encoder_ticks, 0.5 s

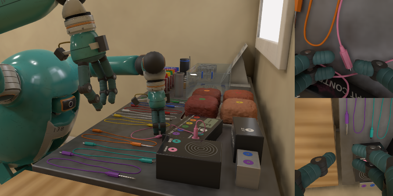R joints 142 91 -84 94 109 -98 -56, 527 -332 205, 21 7 -98, -4 100 6, 22, tips 0 -20 146, 12 19 147, -12 19 147. L joints 120 28 -67 71 85 -96 -1, 570 -53 22, 9 -1 -100, -34 94 -4, 22, tips 0 20 130, 12 -19 130, -12 -19 131. Torso joints 350. Base. Camera 803 -780 346, -34 90 -26, 94 35 -1
3669,3084,1090,3118,3292,934,1408,22,0,-20,146,12,19,147,-12,19,147,3418,2367,1286,2856,3017,955,2033,22,0,20,130,12,-19,130,-12,-19,131,350,0,0,2048

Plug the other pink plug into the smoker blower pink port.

3669,3084,1090,3118,3292,934,1408,22,0,-20,146,12,19,147,-12,19,147,3404,2366,1281,2862,3007,966,2035,22,0,20,130,12,-19,130,-12,-19,131,350,0,0,2048
